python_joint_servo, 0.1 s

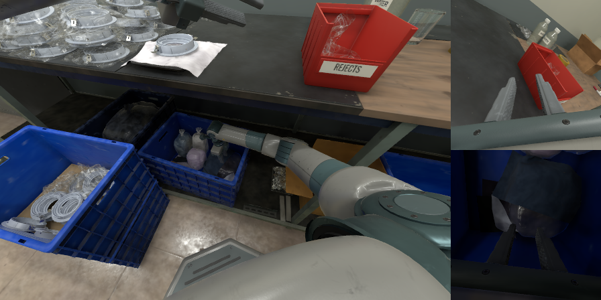R joints 49 25 -64 74 -136 89 -5, 666 -231 343, 6 -17 -98, 73 -66 16, 40. L joints 109 18 -77 110 -100 35 81, 513 -231 1037, 21 -93 -31, -64 -37 67, 40. Torso joints 385. Camera 126 -29 1105, 60 -24 -77, -37 -93 0
right.servo_j([0.856, 0.435, -1.118, 1.296, -2.380, 1.551, -0.083])
right.gripper.move(0.040)
left.servo_j([1.907, 0.306, -1.344, 1.917, -1.753, 0.602, 1.407])
left.gripper.move(0.040)
torso.move(0.385)

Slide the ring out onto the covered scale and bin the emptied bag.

right.servo_j([0.858, 0.447, -1.109, 1.325, -2.366, 1.558, -0.081])
